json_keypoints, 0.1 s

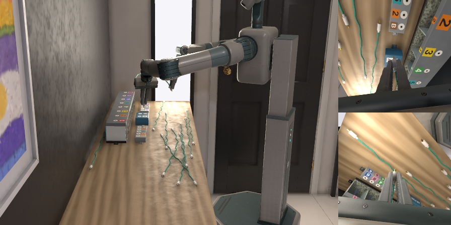R 653 -176 160, 17 28 -94, -85 52 0, 10. L 631 267 166, 28 -31 -91, 74 67 0, 10. Base. Camera -505 2385 827, 40 -87 -29, -91 -42 1
{"right": {"points": [632.2, -209.0, 273.6, 665.8, -183.4, 160.3, 639.9, -167.7, 160.2]}, "left": {"points": [597.2, 304.7, 274.6, 642.0, 277.3, 165.7, 619.5, 257.0, 165.8]}, "base": [0.0, 0.0, 0.000]}

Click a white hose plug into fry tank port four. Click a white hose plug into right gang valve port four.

{"right": {"points": [640.2, -193.7, 272.2, 682.0, -156.8, 165.5, 666.2, -144.5, 165.4]}, "left": {"points": [616.0, 307.4, 263.7, 675.0, 274.4, 164.0, 662.7, 258.6, 164.0]}, "base": [0.0, -0.1, 0.000]}
